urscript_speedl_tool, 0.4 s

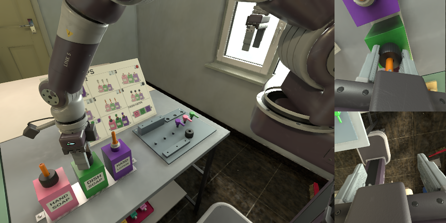R 379 157 782, 0 100 0, 73 -1 68, 94. L -221 399 333, 0 100 0, 22 0 -98, 38. Base. Camera 519, 3 55 83, 100 -5 0

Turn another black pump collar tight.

speedl(in_tool([0.000, 0.000, 0.000, 0.00, 0.00, 0.00]), a=5) # right
rq_move(0) # right
speedl(in_tool([0.001, 0.000, 0.002, -0.01, -0.01, 0.37]), a=5) # left
rq_move(175) # left
set_base([0.000, 0.000, 0.000])
